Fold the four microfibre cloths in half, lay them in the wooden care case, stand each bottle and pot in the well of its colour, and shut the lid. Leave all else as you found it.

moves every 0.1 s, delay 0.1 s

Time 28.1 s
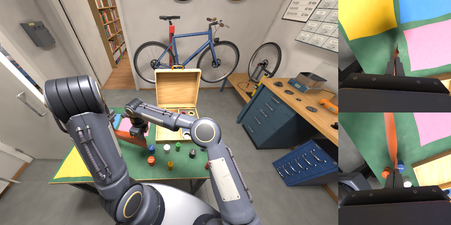C545 R465640339497600493535508593003e535577305 L416640357500600499535501594003e453538303 E520545

R506495507497513501500 L515494528501512500500
R506496507497513502500 L516495526500512500500
R505497507497512502500 L516497526500513500500
R505498508497512502500 L517498526500513500500
R505499507496512503500 L517498525501512500500
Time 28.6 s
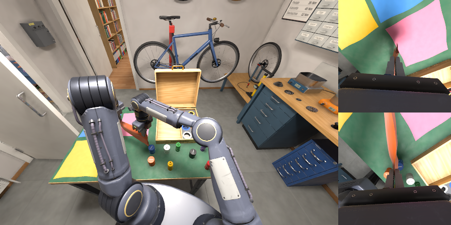C545 R467638344492599488555514582003e537578306 L425638373500600500556500583003e456542312 E520545

R505499507496512503500 L518498525501512500500
R504499507496512504500 L519498524501512500500
R504499508497512504500 L520499524501512501500
R505498509497513504500 L521499524501512501500
R505498508496513504500 L521498523501513501500
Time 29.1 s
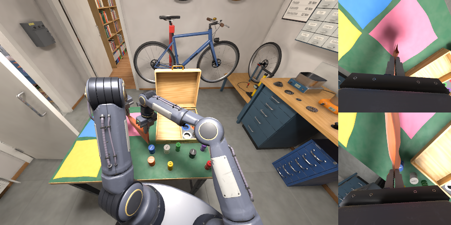C545 R470638349482597484571524566003e541580307 L435638387499600501574500568003e460547320 E520545

R504499508496512505500 L520498521501512501500
R504499508497512505500 L523499521502512501500
R505499508497512505500 L524499521502512501500
R505498509497512505500 L524498520502513501500
R505499509498513505500e514506505 L525498520502513500500
